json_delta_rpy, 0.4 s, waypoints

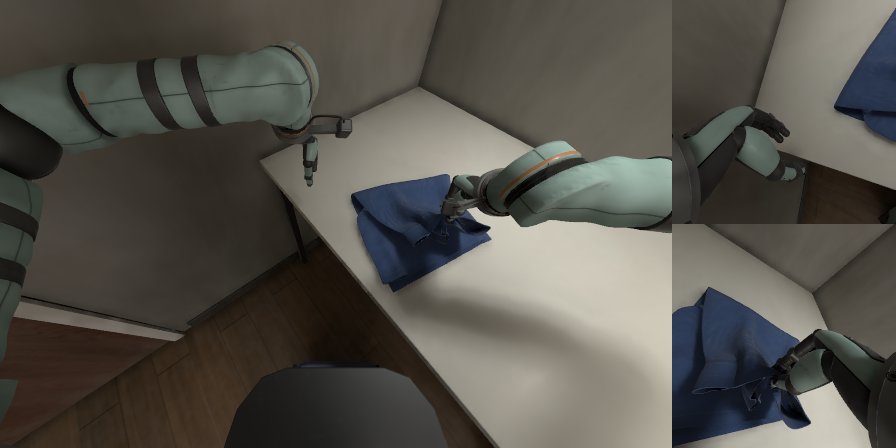R 468 -222 873, -3 1 -100, 99 -15 -3, 0, tips 11 29 105, 18 41 105, 2 41 105. L 549 51 898, -26 0 -97, -97 0 26, 42, tips 13 -12 104, 18 -66 105, 3 -67 105. Base. Head 0 42. Camera 214 -1 1231, 54 0 -84, 0 -100 0

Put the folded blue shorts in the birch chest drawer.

{"right": {"position": {"x": -16.9, "y": -11.9, "z": -53.3}, "rotation": {"roll": -0.7, "pitch": -4.7, "yaw": -0.4}, "thumb": {"thumb_x": 5.9, "thumb_y": 32.7, "thumb_z": -16.0}, "index": {"index_x": -3.6, "index_y": -20.8, "index_z": -11.6}, "middle": {"middle_x": 2.2, "middle_y": -10.1, "middle_z": -5.7}}, "left": {"position": {"x": 0.0, "y": 0.3, "z": 0.0}, "thumb": {"thumb_x": 0.1, "thumb_y": 0.1, "thumb_z": 0.0}, "index": {"index_x": 0.8, "index_y": -0.6, "index_z": 0.0}, "middle": {"middle_x": 0.0, "middle_y": 0.6, "middle_z": 0.0}}, "base": {"forward": -0.1, "left": -0.1, "turn_left": 0.0}}
